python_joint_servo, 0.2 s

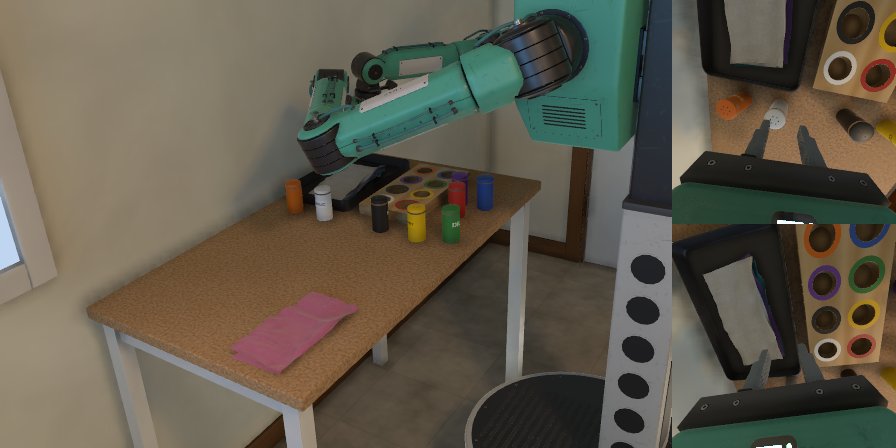R joints 67 21 -76 85 64 -91 -30, 646 -69 149, 9 0 -100, -100 1 -9, 41. L joints 65 25 -73 87 62 -92 -32, 646 97 149, 10 1 -100, -100 0 -10, 41. Torso joints 727. Base. Camera -377 1428 779, 55 -72 -43, -81 -58 -8
right.servo_j([1.176, 0.375, -1.323, 1.481, 1.114, -1.585, -0.517])
right.gripper.move(0.041)
left.servo_j([1.138, 0.432, -1.270, 1.521, 1.083, -1.608, -0.565])
left.gripper.move(0.041)
torso.move(0.727)
base.move(0.000, 0.000, 0.000)

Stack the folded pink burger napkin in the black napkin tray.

left.servo_j([1.138, 0.433, -1.270, 1.522, 1.083, -1.607, -0.566])
base.move(-0.005, 0.051, 0.000)
